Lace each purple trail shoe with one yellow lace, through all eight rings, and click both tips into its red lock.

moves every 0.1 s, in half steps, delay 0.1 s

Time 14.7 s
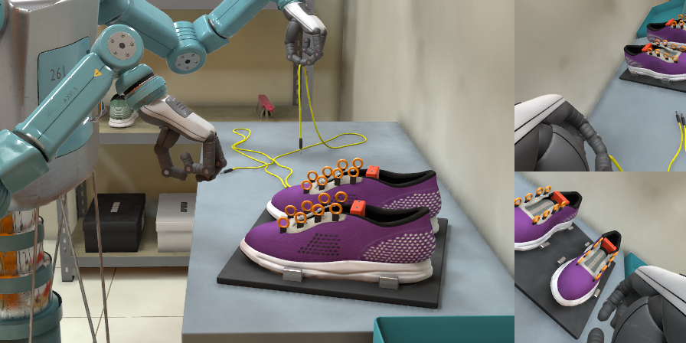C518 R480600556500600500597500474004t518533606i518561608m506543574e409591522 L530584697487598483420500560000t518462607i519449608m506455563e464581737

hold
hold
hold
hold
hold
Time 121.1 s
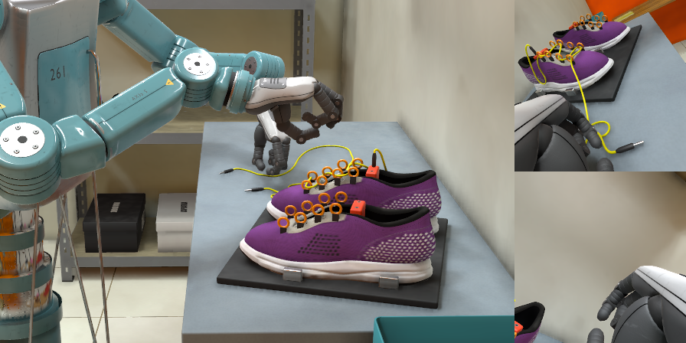C518 R532585570560579513579443480004t517533607i518561608m506543574e427582525 L509630653482598490455500589007t517469606i518437607m506456574e461587733

L488522476500534500500
L488524478500532500500
L492522485500522500500
L496520493500512500500
L499514496
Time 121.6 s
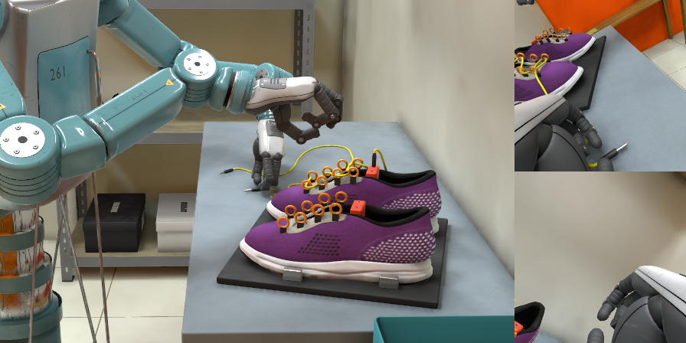C518 R532585570560579513579443480004t517533607i518561608m506543574e427582525 L507635649480598495475500597007t517469606i518437607m506456574e464589727

L500510500
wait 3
L500502500
L500504500
hold
hold
Lt500495500i500504500
L500502500
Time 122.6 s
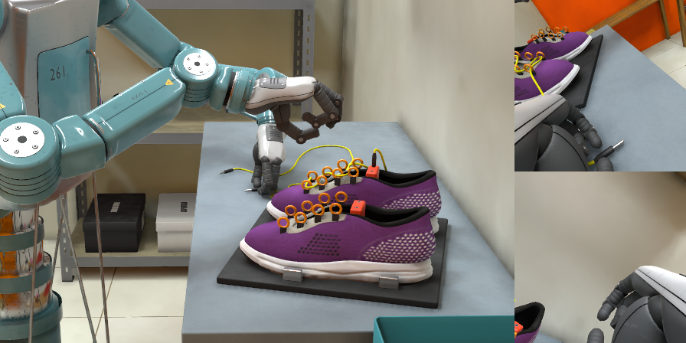C518 R531585570560579513579443480004t517533607i518561608m506543574e427582525 L507637648480598495476500597007t518469606i518437607m506456574e464590726

Li501505500
Li501505501
hold
Lt500499500i500505500
Lt500498501i500505500
